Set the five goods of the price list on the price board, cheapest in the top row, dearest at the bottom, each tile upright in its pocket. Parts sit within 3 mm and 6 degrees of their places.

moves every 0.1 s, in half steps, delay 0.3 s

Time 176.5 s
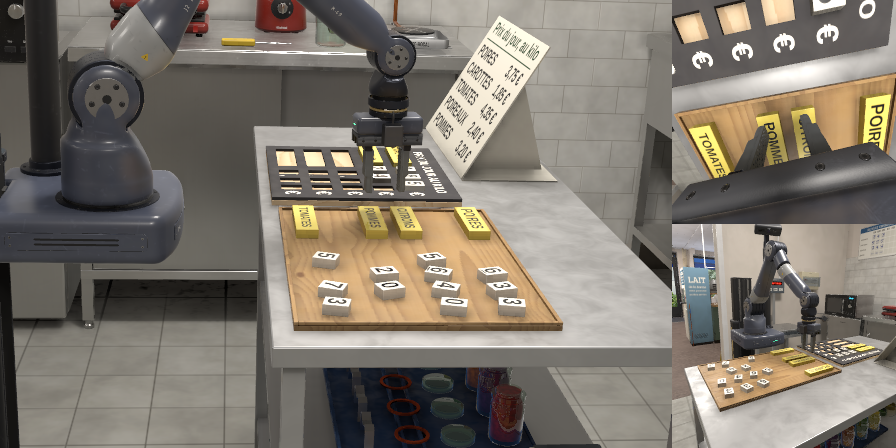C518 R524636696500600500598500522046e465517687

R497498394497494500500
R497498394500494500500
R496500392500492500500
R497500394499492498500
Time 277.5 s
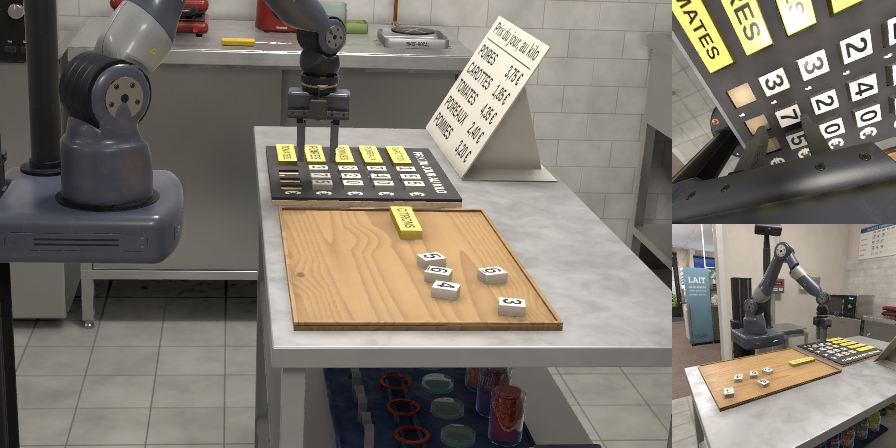C518 R497636743500600500600500497046e452515708

R537498397499506498500
R537498397499508498500
R538500398499508498500
R538500398497506500500
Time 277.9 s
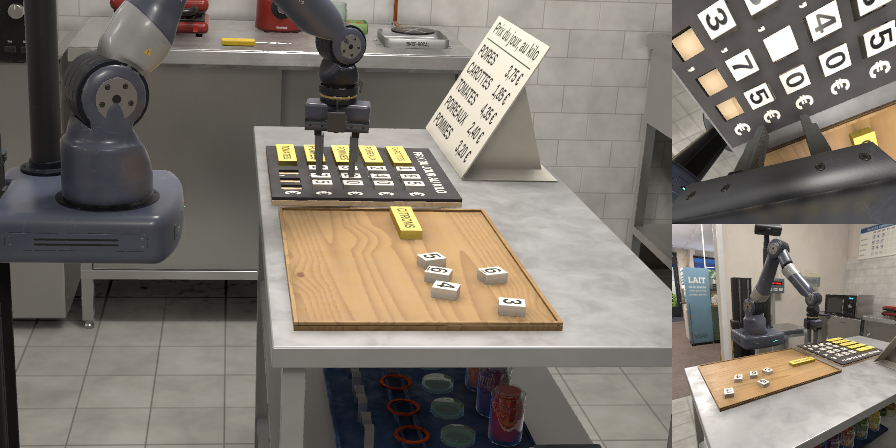C518 R506636720500600501600500493046e455513698

R537498397497506500500
R537498397500506500500
R537500397500506500500
R539500395499508498500
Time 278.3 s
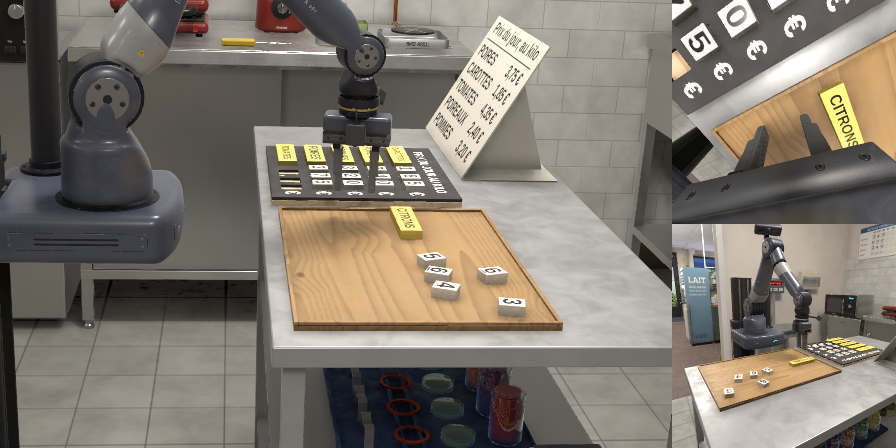C518 R514636698500600500599500487046e459514688

R538500398497508500500
R537498399497506500500
R537498399499506498500
R537498399500506500500
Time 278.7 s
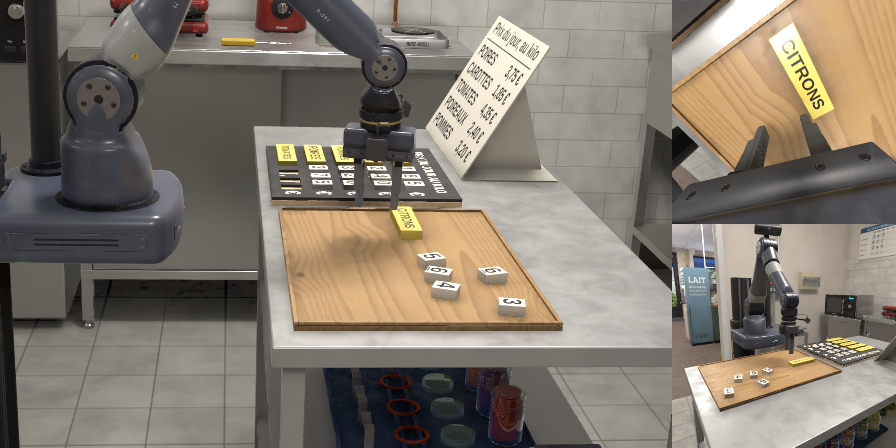C518 R523636673500600500598500482046e464516678

R537500399500506500500
R537500399499506498500
R537498399499506498500
R537498397497508500500
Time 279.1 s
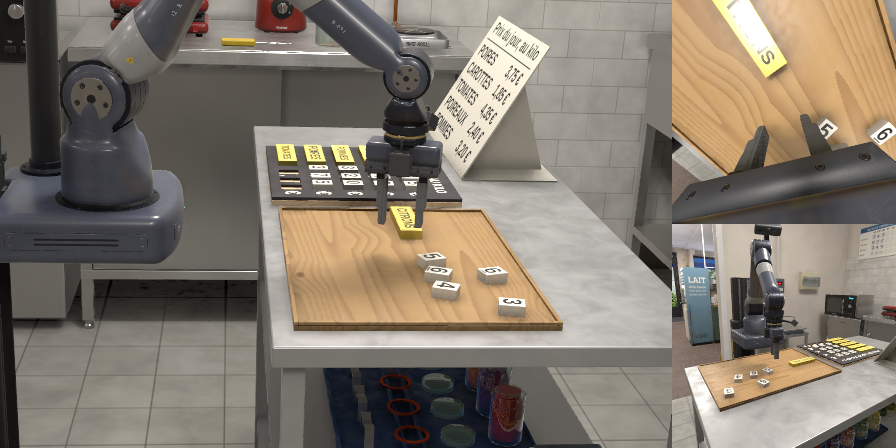C518 R530636654500600501597500478046e469521667

R535502398498508501500
R533504405500506500500
R532508410499506498500
R527512427499506498500
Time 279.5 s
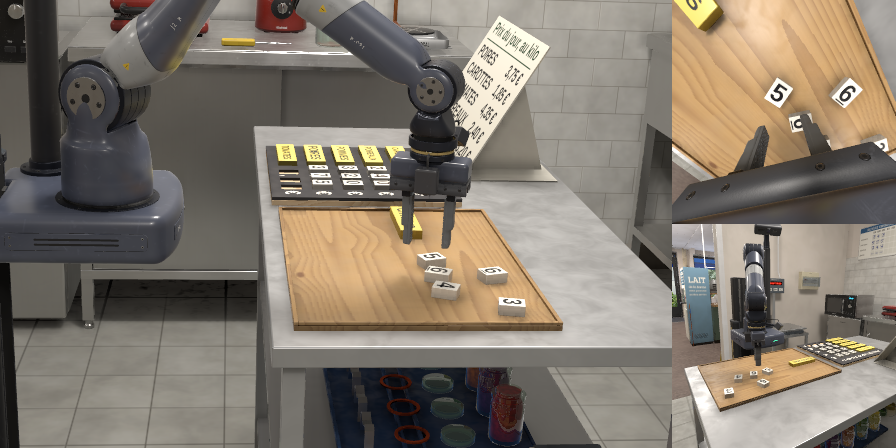C518 R538636632499600500596501473046e474528656

R516518455
R507518477
R503510490
hold
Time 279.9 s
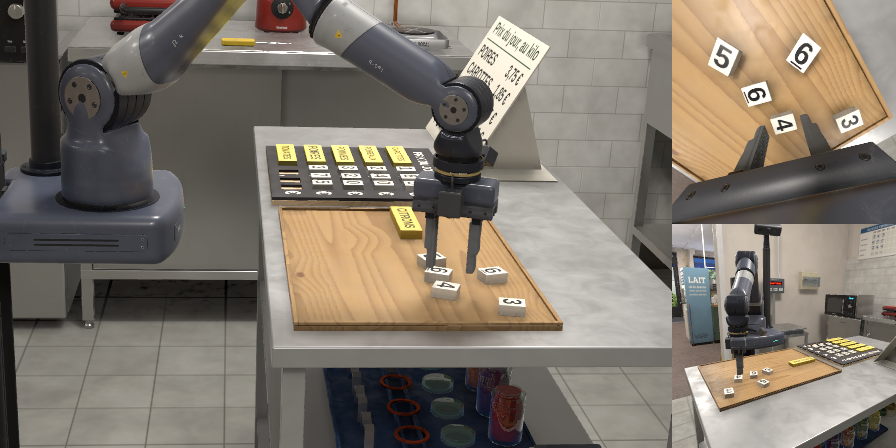C518 R544639616500600500595501469046e479537648

hold
hold
hold
R497498502
R495498504
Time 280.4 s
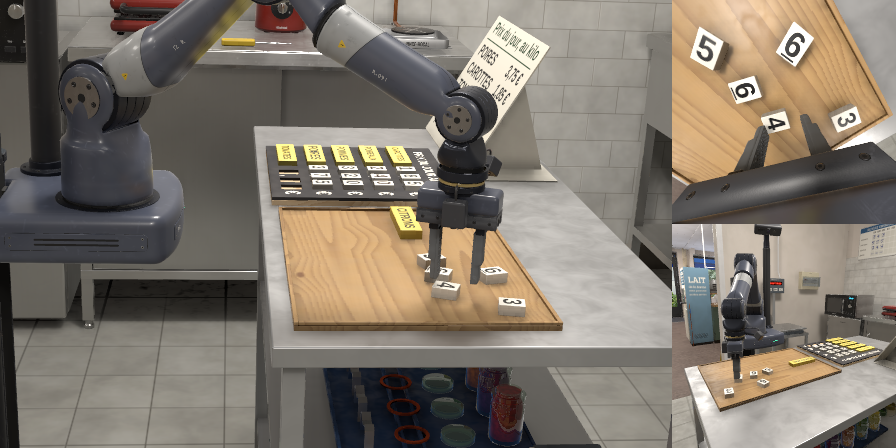C518 R545640615500600500595500469046e479539647

hold
R498498501
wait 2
R492500503
R488502507500502500500
R488504507
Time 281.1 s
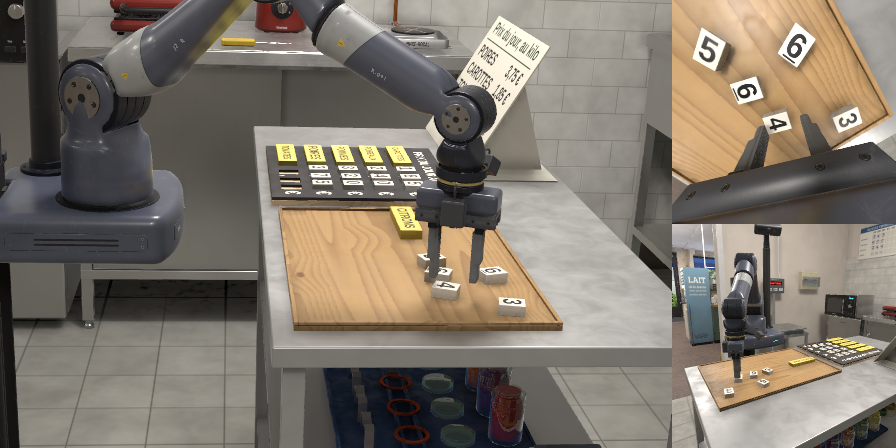C518 R544640615500600500595500469046e479538647

R491510504
R494516502
R497522500
R497516500
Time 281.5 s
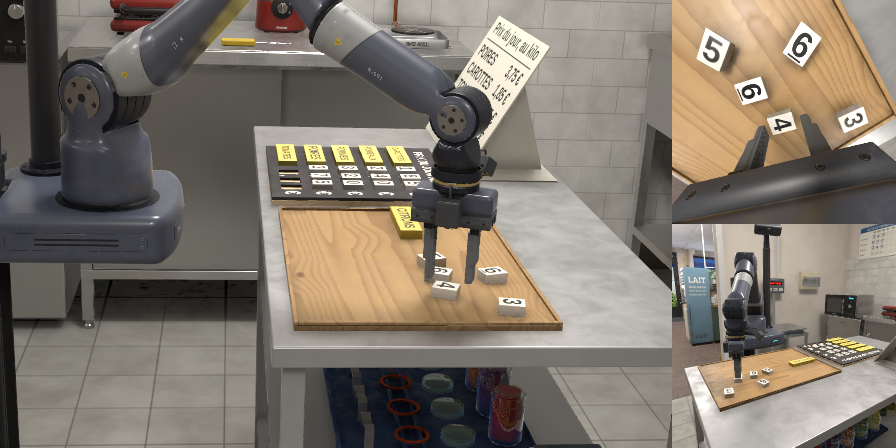C518 R542641616500600500595500468046e479537648

R497506500
hold
R498498501500500500480
hold
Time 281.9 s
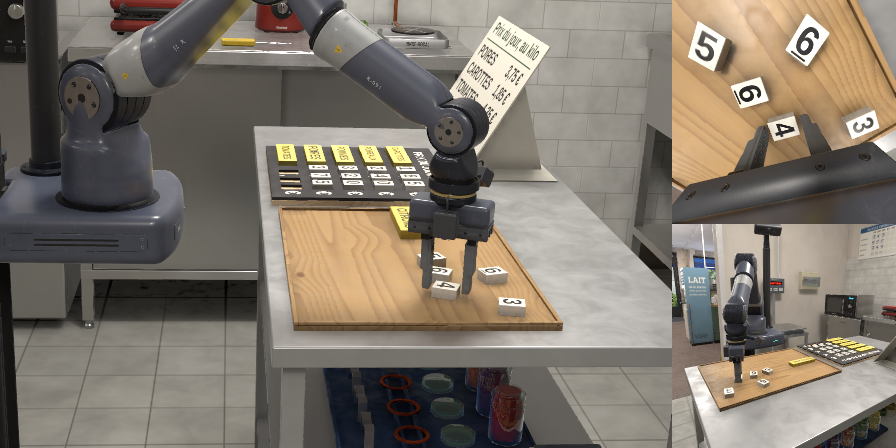C518 R542645616500600500595500468046e479539647

hold
hold
hold
hold
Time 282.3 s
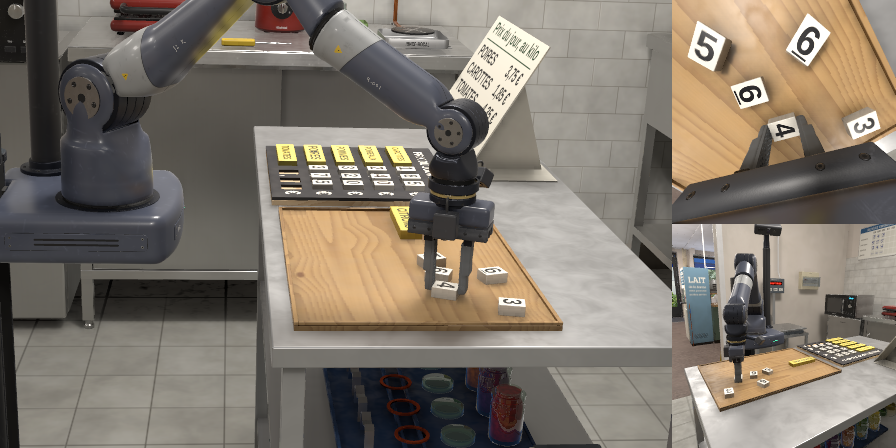C518 R542645616500600500595500468035e480539647

R497496500
R498484501
R496468505
R488458527500498500500
R477456553500496500500
R466464578500494500500
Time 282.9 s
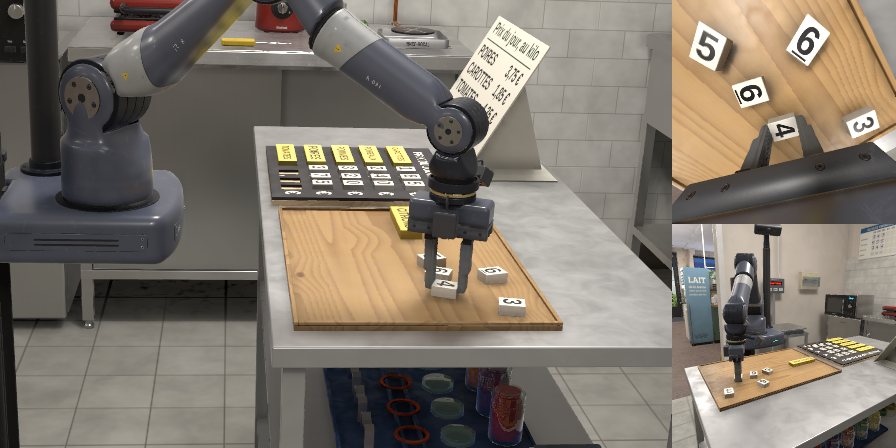C518 R542643616500600500595500468035e478537648

R459478591500492500500
R458490597500492500500
R457496598500492500500
R457498598501492502500
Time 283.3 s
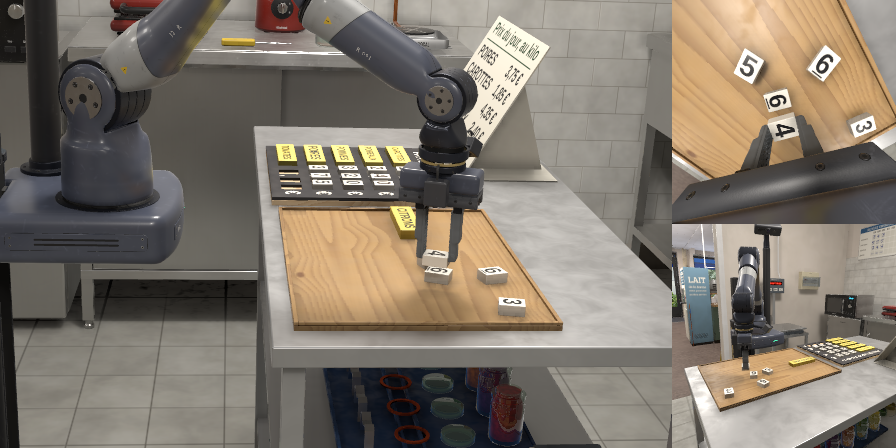C518 R536635632500600500596500472035e472526657

R458498597503492500500
R458500597503492500500
R458500600500492500500
R458498600500494500500
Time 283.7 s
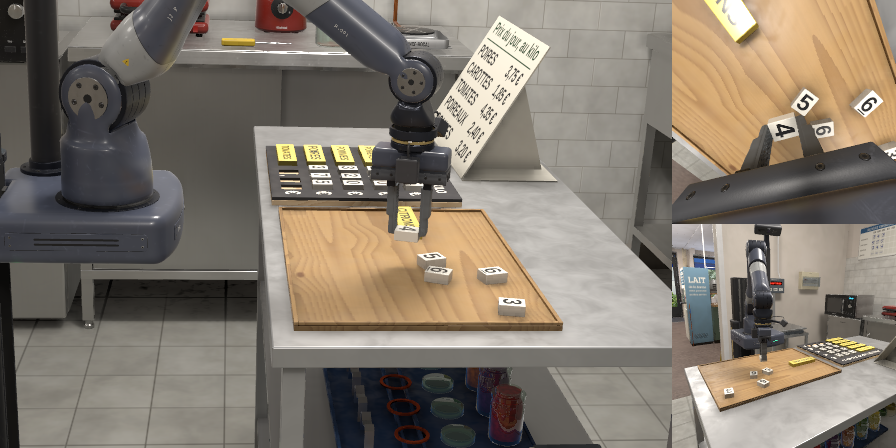C518 R528634651500600499597500478035e466519667

R458498597501494502500
R458498597503492500500
R458500597502492499500
R458498597500492500500
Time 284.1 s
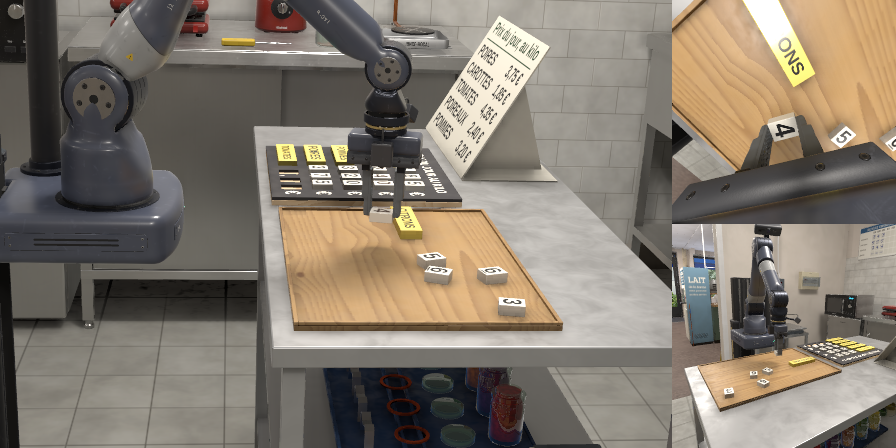C518 R519634672500600499599500483035e460514678

R457498598501492502500
R458498597503492500500
R458500597503492500500
R458500597501492502500
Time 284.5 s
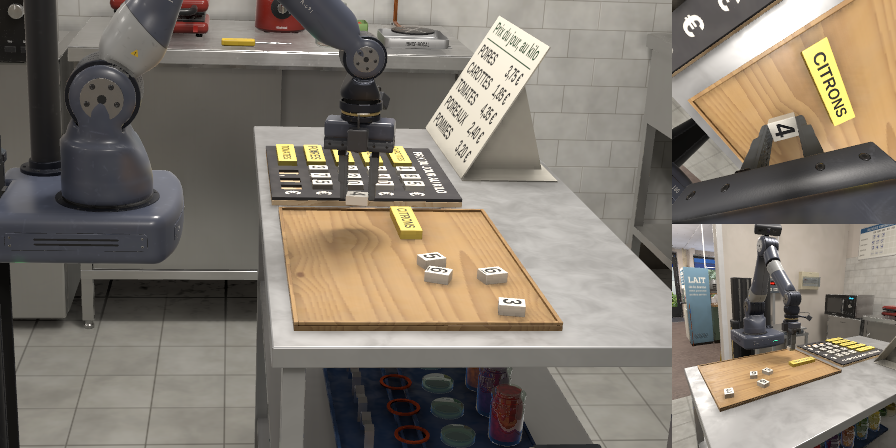C518 R509634696500600499599500490035e455511687

R457498598501492502500
R458498597500494500500
R458498597502494499500
R458500597503492500500
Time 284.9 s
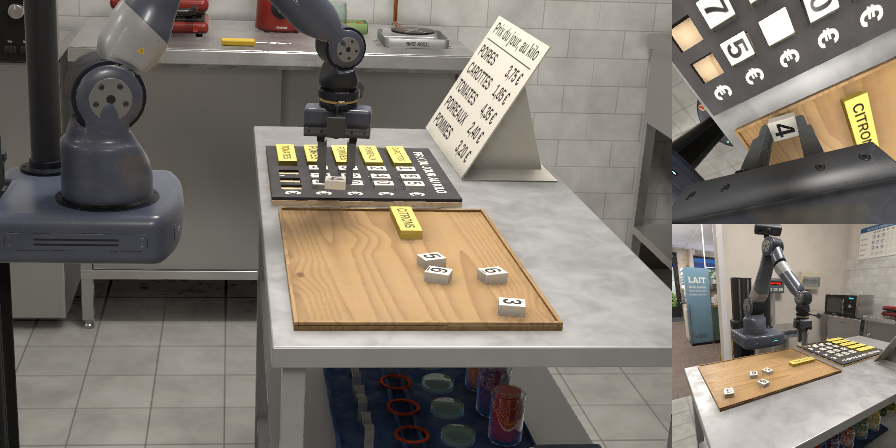C518 R501634715500600499600500495035e451511696

R458500597501492502500
R460502596501492502500
R460504596503492500500
R462510589503492500500
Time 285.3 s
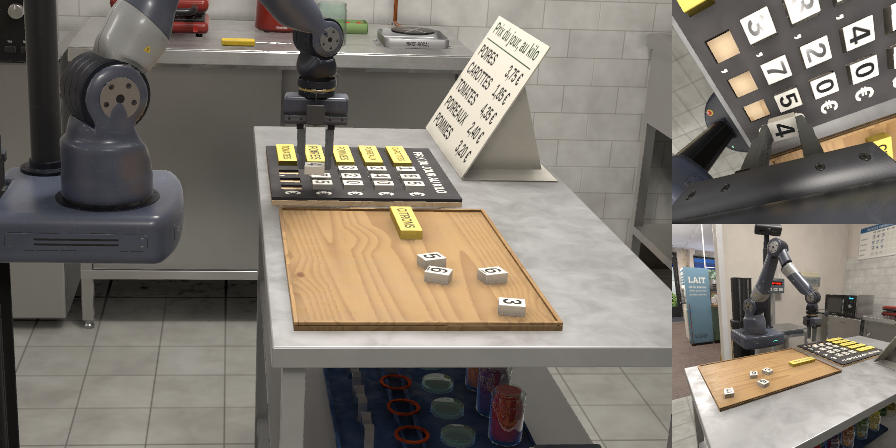C518 R492634737500600499600500500035e447512706

R467516573501494502500
R481522547501496502500
R493526520
R498518504
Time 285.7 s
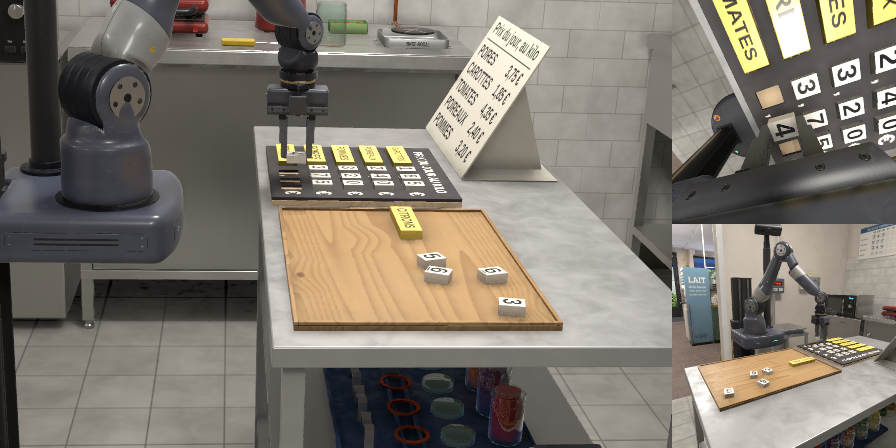C518 R483637759500600500600500507035e445515717

hold
hold
hold
hold
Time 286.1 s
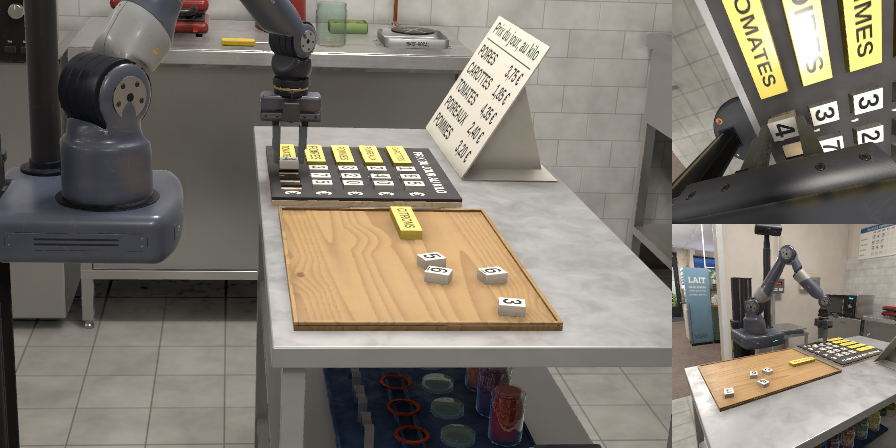C518 R482641762500600500600500507035e447517720

hold
R502498496
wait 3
R498502497
R498506497500498500500
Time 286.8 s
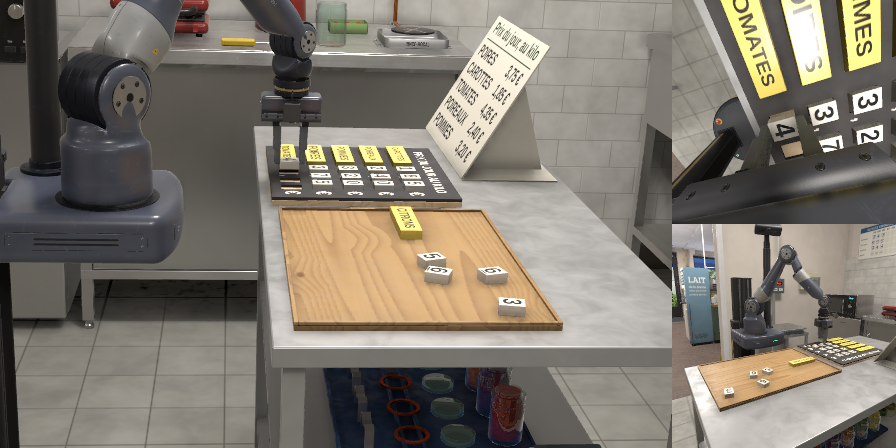C518 R483640761500600500600500507035e447517720

R498508497
R499510498
R499510498
R499510498
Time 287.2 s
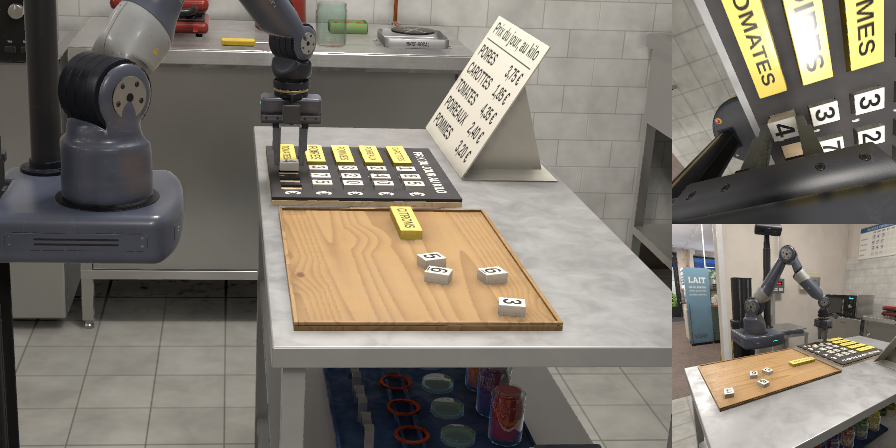C518 R482642761500600500600500508035e447518720

R500510497
R500506497
hold
hold
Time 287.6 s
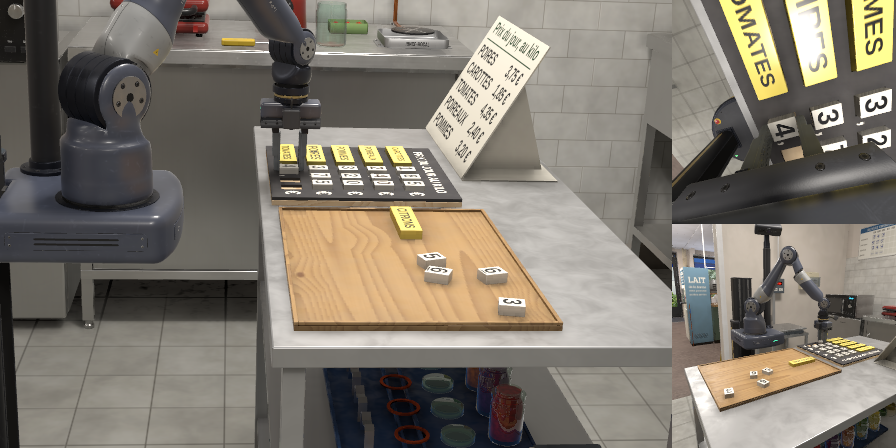C518 R482644761500600500600500508035e448519721

R499498498
hold
hold
hold
R500500497500500500511
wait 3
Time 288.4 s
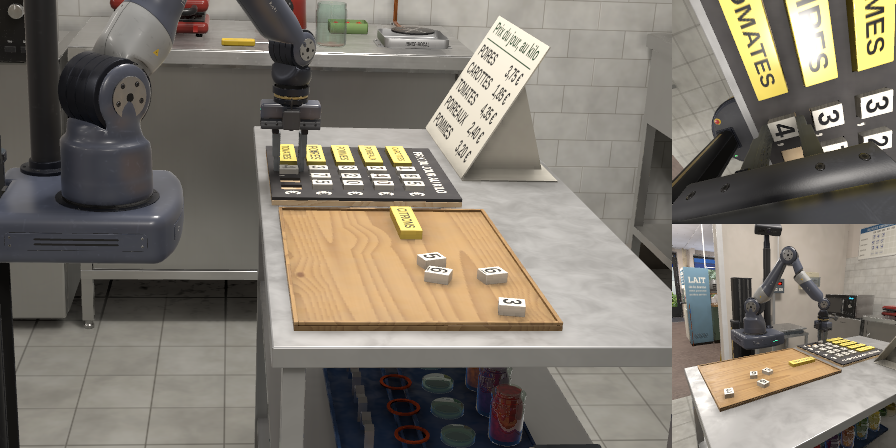C518 R482644761500600500600500508036e448519721

R499494498
R499482496
R503468488
R518464461500502500500
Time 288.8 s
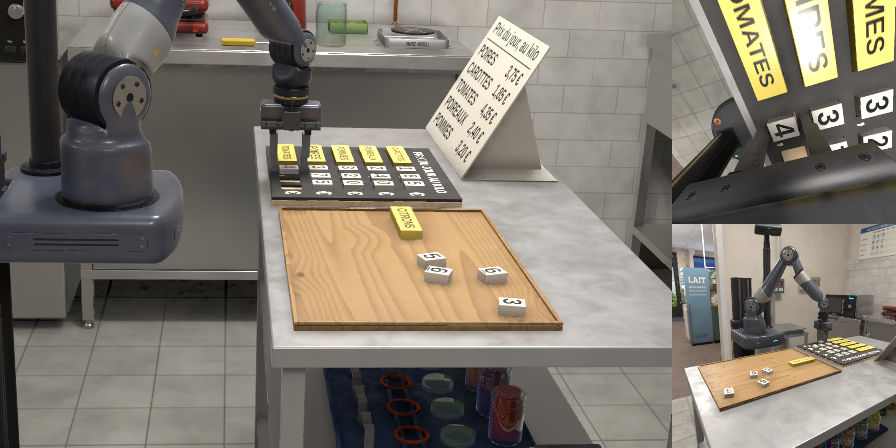C518 R482644761500600500600500508046e448519721

R532470433
R545480413500504500500
R549488403
R551494399499504498500
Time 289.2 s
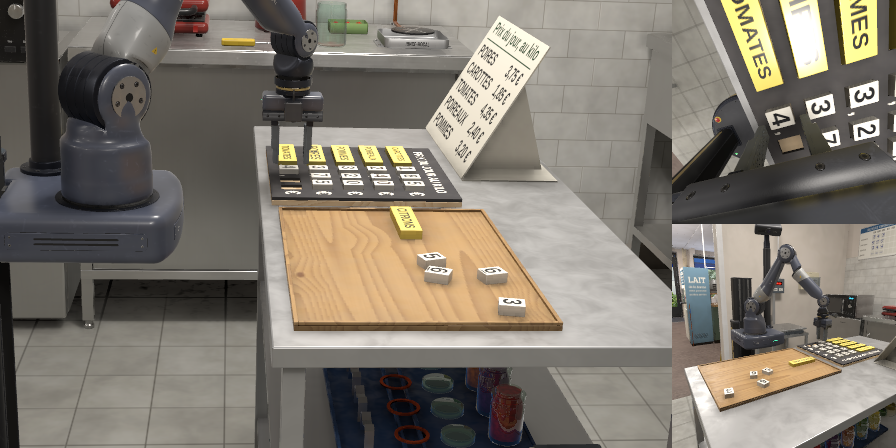C518 R485638756500600500600500507046e447515714

R551498401
R551500401499504498500
R552500400
R552498400500504500500
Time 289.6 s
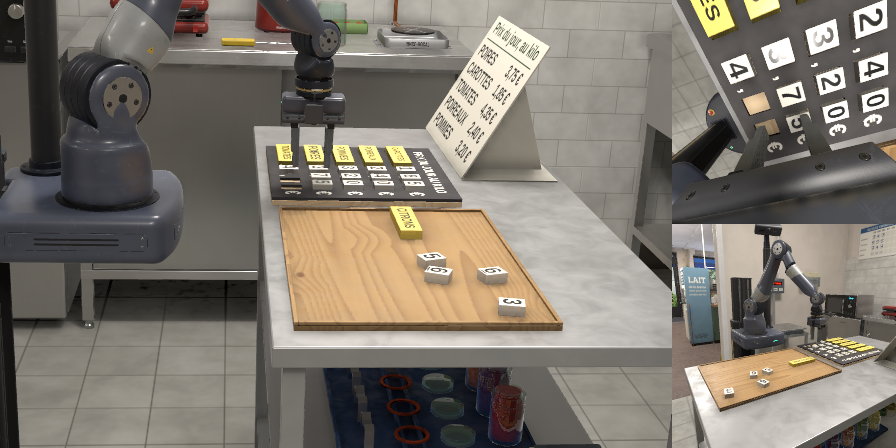C518 R497636732500600500600500505046e451513703

R551500401
R551500401499504498500
R551500399
R551498401499504498500
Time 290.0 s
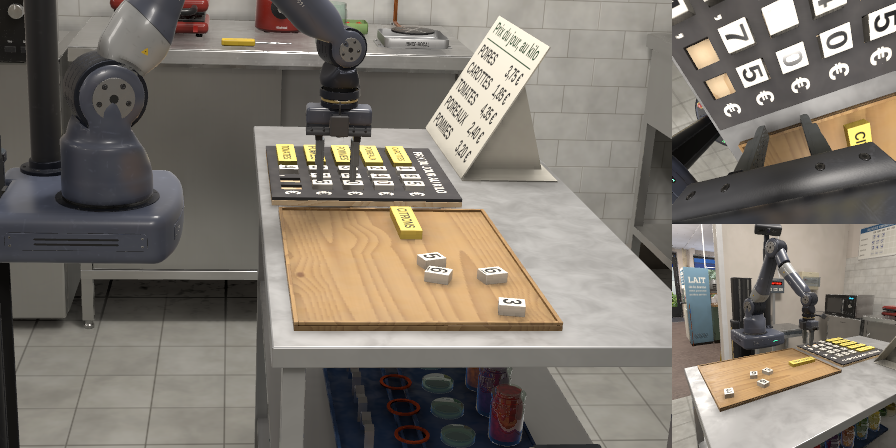C518 R508636711499600501600501502046e456513694

R552500400
R552500400497504500500
R551500401
R549498403499504498500
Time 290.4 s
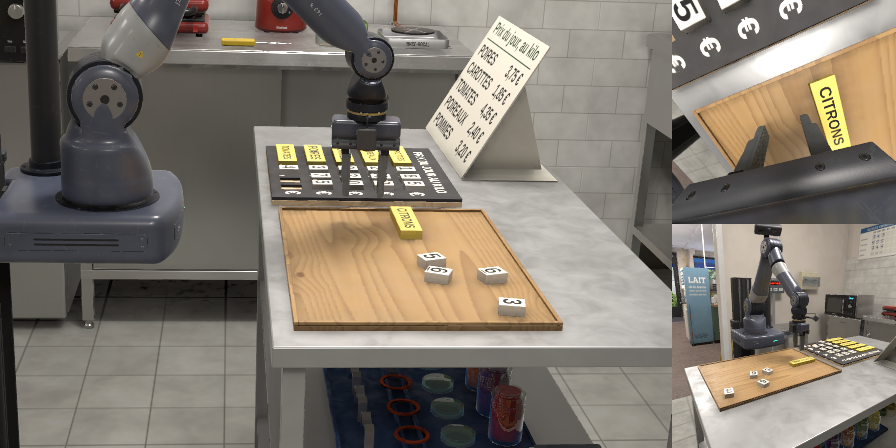C518 R519636689500600501600500499046e462515684

R551498401
R549500403500504500500
R551500401500504500500
R551498401499504498500
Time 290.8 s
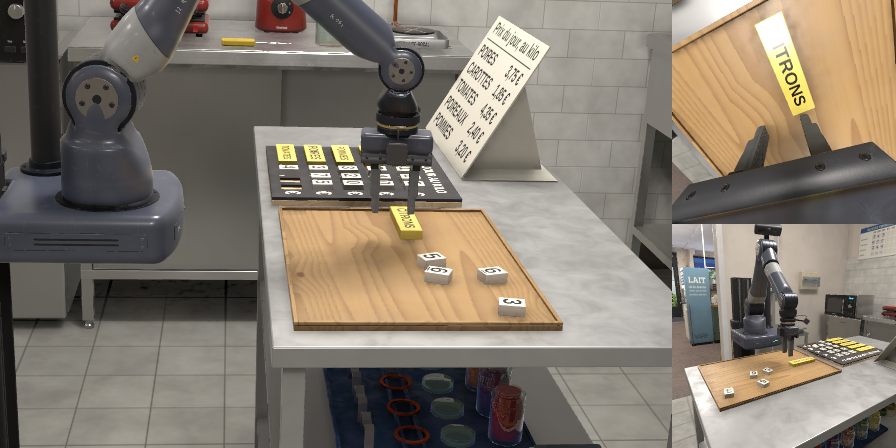C518 R530636668500600500600500496046e468520674

R549498403499504498500
R549500403
R549500403499504498500
R551498401
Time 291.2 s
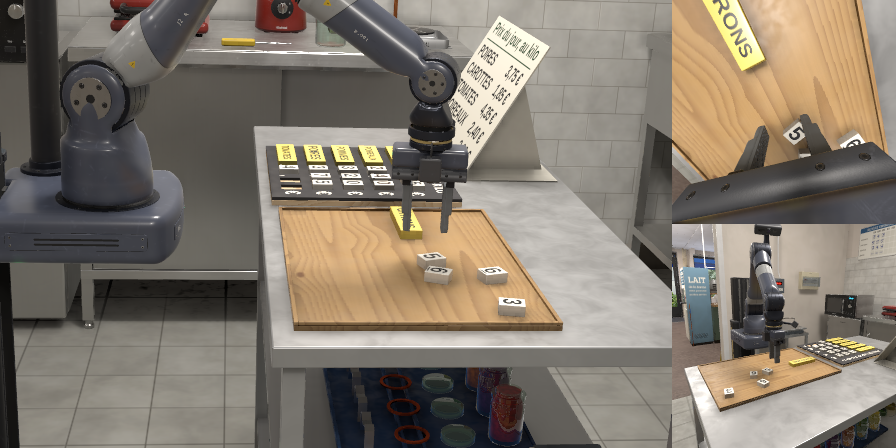C518 R541636647500600501600500493046e475527663

R551498401498504501500
R547500404
R547504404499504498500
R544506412
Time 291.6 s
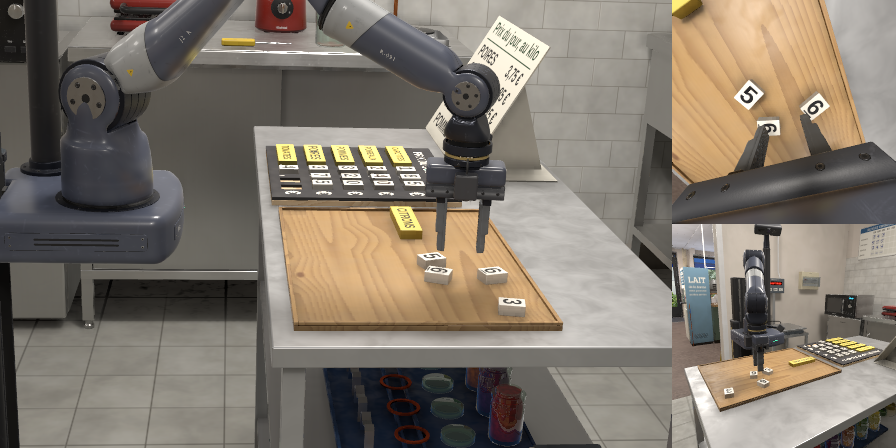C518 R553636625500600500600501491046e482539653

R540512424499502498500
R527518449499502498500
R514520472499502498500
R504508489
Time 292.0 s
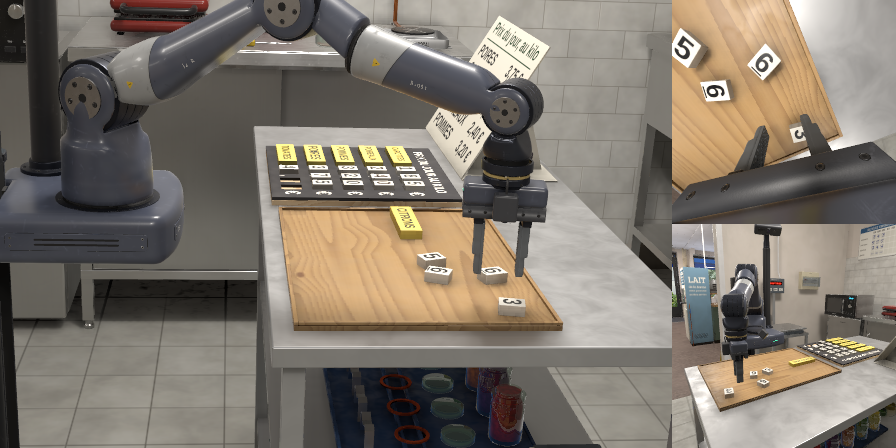C518 R562638606499600500599501489046e489558642

hold
hold
hold
hold
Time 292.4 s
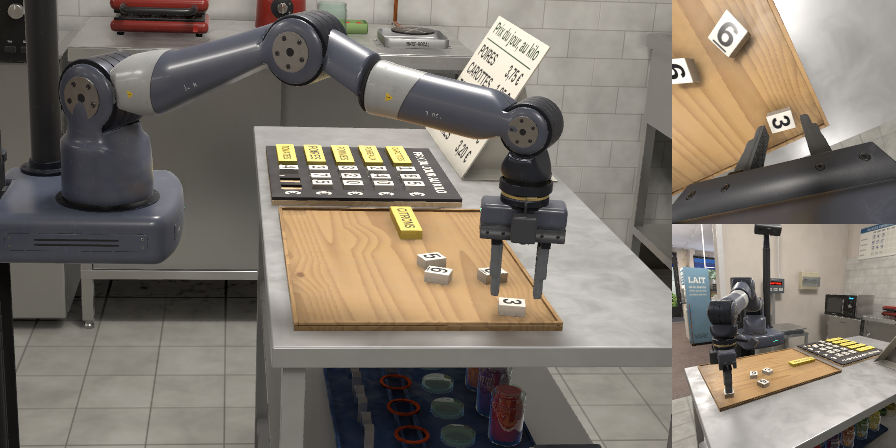C518 R564641602500600500599500488046e490565640

hold
R498498504
hold
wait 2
R494506502
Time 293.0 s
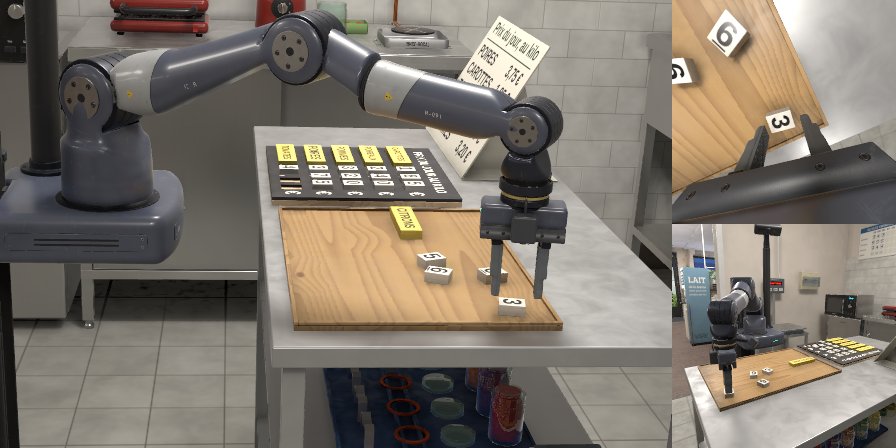C518 R564641602500600500599500488046e490564640

R491514504
R492518503
R496518501
R497512500
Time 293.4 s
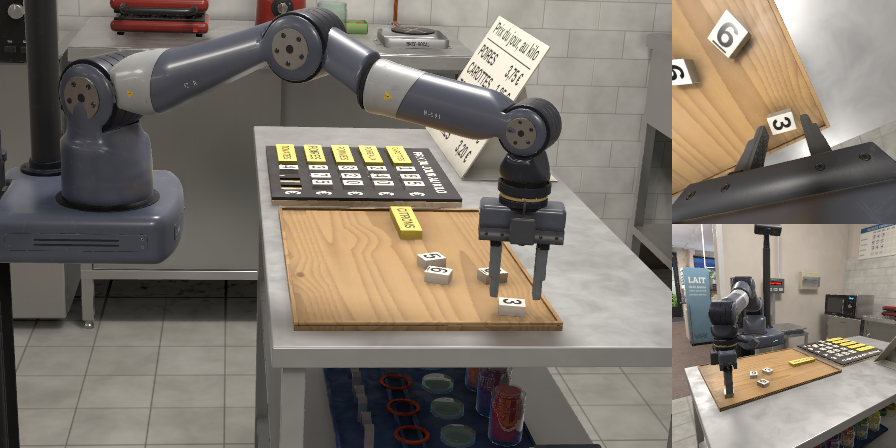C518 R563643603500600500599500488046e490563640

hold
R498498501
R498498501500500500480
hold
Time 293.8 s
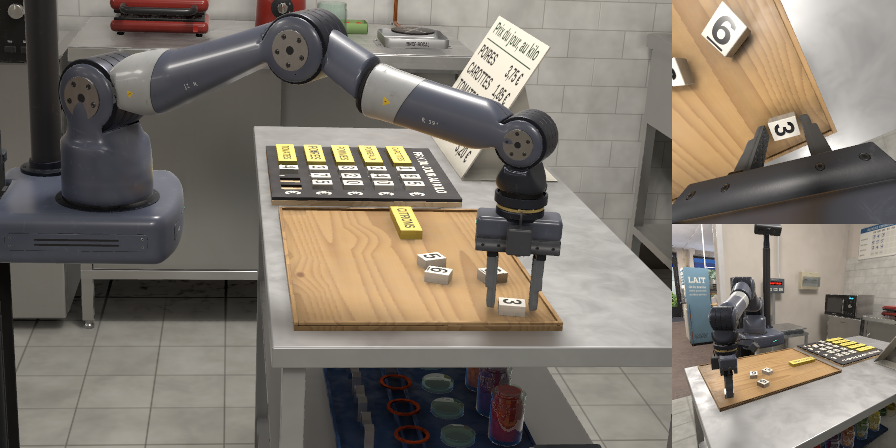C518 R563645603500600500599500488046e490564640

hold
hold
R498496501
R497482502
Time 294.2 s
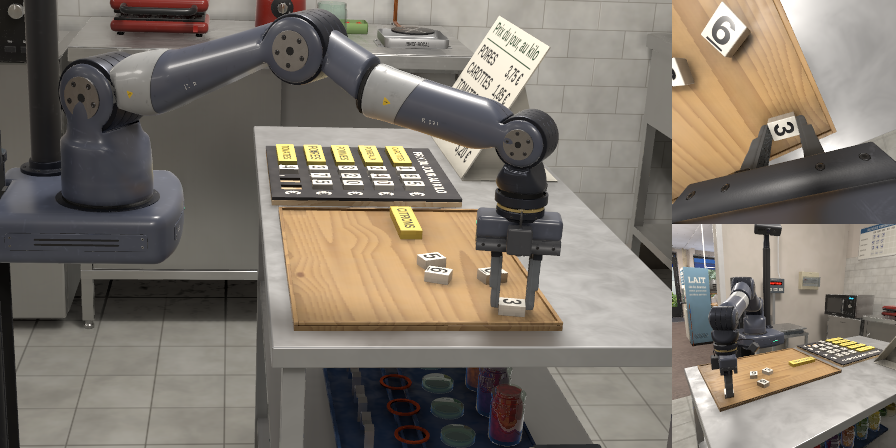C518 R563645603500600500599500488035e490565640

R495466506
R482454529
R468454557500498500500
R455464579500496500500
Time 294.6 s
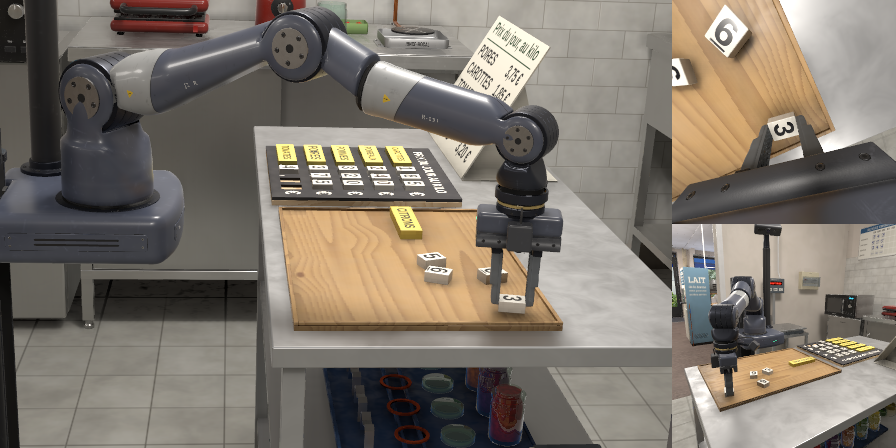C518 R563641603500600500599500488035e490562641

R448480590
R444490598501496502500
R444496598501496502500
R444498598500496500500
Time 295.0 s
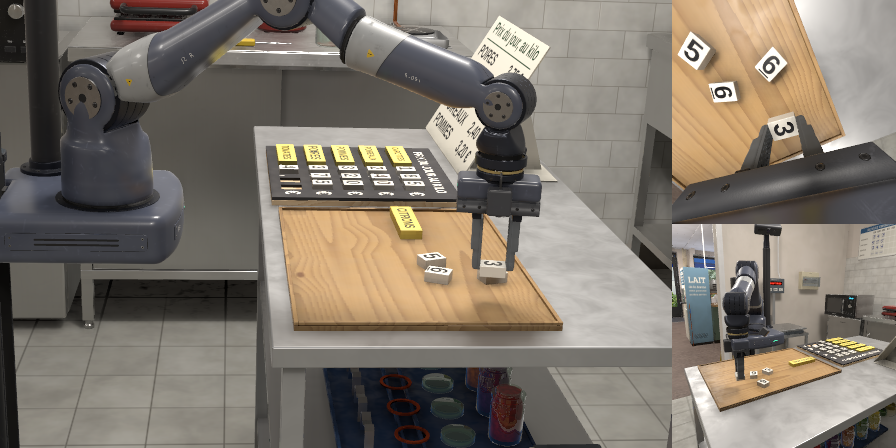C518 R555635619500600500599500490035e483542650

R444498595500496500500
R444498595501496502500
R444498595501496502500
R444498598
